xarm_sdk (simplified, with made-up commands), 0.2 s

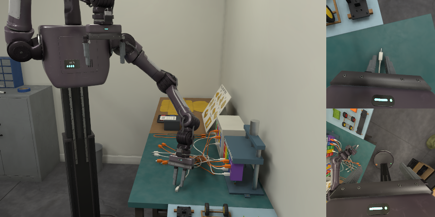R 443 36 591, 0 0 -100, 0 -100 0, 110. L 458 332 29, 25 -30 -92, -76 -64 0, 24. Base. Camera 1366 -211 706, -85 44 -29, 45 89 0
right.set_servo_cartesian([442.7, 36.4, 591.3, 179.9, 0.1, 0.0])
right.set_gripper_position(850)
left.set_servo_cartesian([457.8, 332.2, 29.4, 179.7, -23.3, -49.7])
left.set_gripper_position(184)
base.move(0.0, 0.0, 0.0)

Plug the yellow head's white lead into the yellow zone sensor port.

right.set_servo_cartesian([442.4, 36.3, 591.3, 179.9, 0.1, 0.0])
left.set_servo_cartesian([462.3, 327.8, 17.7, 180.0, -23.3, -50.2])
